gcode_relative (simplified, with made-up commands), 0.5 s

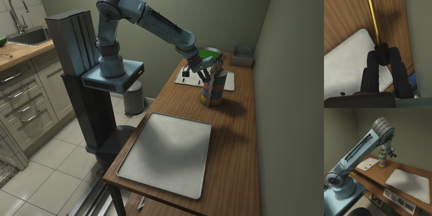R 650 -118 227, 57 -5 -82, 81 -13 57, 14. Camera 725 -915 659, -27 74 -61, 94 34 0

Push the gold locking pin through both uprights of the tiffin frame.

G91 G1 X3.4 Y2.3 Z0.3 A0.0 B0.2 C1.6 S0.0
